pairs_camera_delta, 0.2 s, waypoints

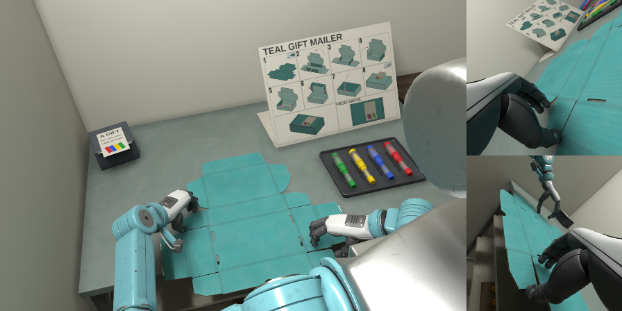R 218 212 938, -21 63 75, -88 -46 14, 42, tips 15 18 125, 21 74 125, 4 75 125. L -114 159 1022, 18 51 84, -34 83 -43, 40, tips 14 -19 124, 21 -74 125, 4 -74 125. Base. Camera 1666, -7 -74 -67

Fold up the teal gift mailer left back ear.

R: position x=+0 y=+0 z=+0 grip=-2 thumb thumb_x=+0 thumb_y=+2 thumb_z=-1 index index_x=+0 index_y=+0 index_z=+0 middle middle_x=+0 middle_y=+0 middle_z=+0 | L: position x=+0 y=+1 z=+1 rotation rx=+0.0 ry=+0.0 rz=-0.1 grip=+1 thumb thumb_x=+2 thumb_y=+0 thumb_z=+0 index index_x=+0 index_y=+0 index_z=+0 middle middle_x=+0 middle_y=+0 middle_z=+0 | base forward=+0 left=+0 turn_left=+0.0
